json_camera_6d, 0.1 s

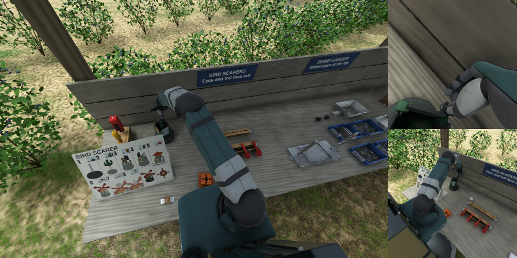R -227 -75 991, 0 76 65, -37 -60 71, 14, tips 15 28 124, 21 57 125, 4 57 125. Base. Camera 852, 0 -60 -80
{"arm": {"position": [-0.227, -0.075, 0.991], "rotation": [-0.929, 0.239, -0.283, -0.370, -0.602, 0.708], "gripper": 0.014, "thumb": [0.015, 0.028, 0.124], "index": [0.021, 0.057, 0.125], "middle": [0.004, 0.057, 0.125]}, "base": [0.000, 0.000, 0.000]}

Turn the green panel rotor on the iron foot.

{"arm": {"position": [-0.206, -0.075, 0.991], "rotation": [-0.963, 0.108, -0.247, -0.259, -0.630, 0.732], "gripper": 0.015, "thumb": [0.015, 0.027, 0.124], "index": [0.021, 0.057, 0.124], "middle": [0.004, 0.057, 0.125]}, "base": [0.000, 0.000, 0.000]}
